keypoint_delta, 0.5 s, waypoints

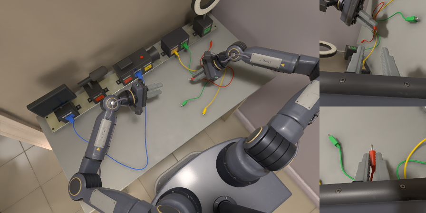R 137 884 477, -64 76 -10, -16 -1 99, 10. L -34 821 393, 84 32 44, -14 91 -40, 29. Base. Camera 954, -4 94 35, 100 4 0

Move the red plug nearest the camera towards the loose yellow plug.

R634509466508499484505500463 L500500500500500500500500500 B500500500
